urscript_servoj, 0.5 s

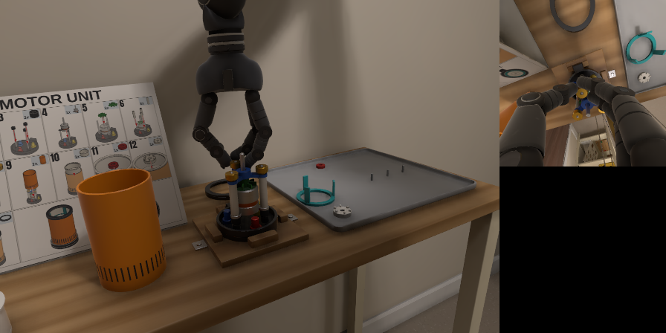R joints 90 27 -113 119 -70 -11 -46, 584 -69 135, 0 0 -100, -70 -72 0, 7, tips 0 -20 175, 15 -1 172, -15 19 178. Torso joints 913. Base. Camera 163 308 307, 68 -66 -32, -71 -70 -7
servoj([1.5773, 0.4793, -1.9740, 2.0808, -1.2209, -0.1903, -0.8007])
rq_move(243)
set_thumb([0.000, -0.020, 0.175])
set_index([0.015, -0.001, 0.172])
set_middle([-0.015, 0.019, 0.178])
set_torso([0.913])
set_base([0.000, 0.000, 0.0000])

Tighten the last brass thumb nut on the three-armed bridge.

servoj([1.6162, 0.4480, -2.0329, 2.0722, -1.1652, -0.1741, -1.7068])
rq_move(242)
set_index([0.015, 0.001, 0.172])
set_torso([0.916])
set_base([0.000, 0.000, 0.0001])
